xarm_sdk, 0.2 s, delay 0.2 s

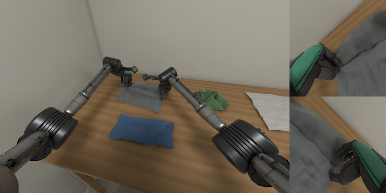R 681 -3 880, 0 -1 -100, 100 -1 0, 49, tips 14 14 124, 21 79 125, 4 79 125, -13 80 122, -27 82 109. L 702 207 911, 0 0 -100, -99 15 0, 0, tips 11 -47 121, 21 -51 125, 2 -55 126, -13 -47 122, -27 -49 109. Base. Head 9 35. Camera 128 13 1336, 75 12 -65, 15 -99 -1
right.set_servo_cartesian([680.7, -3.5, 879.7, 179.9, 0.4, 89.3])
right.set_gripper_position(437)
right.move_thumb(14.5, 14.5, 123.9)
right.move_index(21.1, 78.9, 125.3)
right.move_middle(3.7, 78.8, 124.9)
right.move_ring(-12.8, 79.8, 121.7)
right.move_little(-27.3, 81.6, 109.1)
left.set_servo_cartesian([701.6, 207.3, 911.5, -179.7, 0.1, -98.7])
left.set_gripper_position(0)
left.move_thumb(10.8, -46.6, 121.2)
left.move_index(20.9, -51.3, 125.2)
left.move_middle(2.1, -55.5, 126.2)
left.move_ring(-12.7, -46.9, 121.6)
left.move_little(-27.4, -48.7, 109.2)
base.move(0.0, 0.0, 0.0)
head.move(8.6, 35.4)

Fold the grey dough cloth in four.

right.set_servo_cartesian([680.5, -4.6, 877.8, 179.9, 0.4, 89.2])
right.set_gripper_position(439)
right.move_thumb(14.6, 14.5, 123.9)
right.move_index(21.5, 79.3, 125.3)
right.move_middle(3.7, 79.4, 125.4)
right.move_ring(-12.8, 79.9, 121.7)
right.move_little(-27.7, 81.5, 109.4)
left.set_servo_cartesian([701.8, 207.3, 911.7, -179.7, 0.1, -98.7])
left.move_thumb(18.9, -72.0, 107.2)
left.move_index(19.4, -33.7, 116.9)
left.move_middle(4.5, -43.5, 120.1)
left.move_ring(-12.7, -46.8, 121.6)
left.move_little(-27.3, -48.7, 109.2)
base.move(-0.1, 0.0, 0.0)
head.move(8.6, 35.5)
